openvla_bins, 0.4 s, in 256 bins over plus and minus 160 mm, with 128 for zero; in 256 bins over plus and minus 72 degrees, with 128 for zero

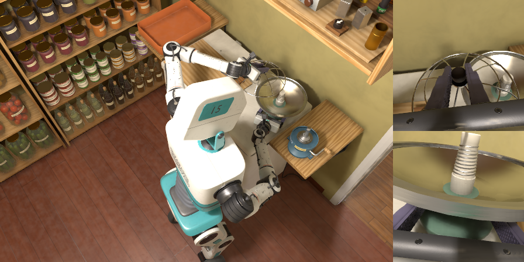R 435 -129 1900, 50 -61 61, 86 42 -29, 110. L 337 -317 1770, 65 -17 74, 64 65 -42, 26. Base. Camera 1582, -2 -53 -85

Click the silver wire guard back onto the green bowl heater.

128 128 128 128 128 128 219 191 167 103 129 136 143 1 128 128 128
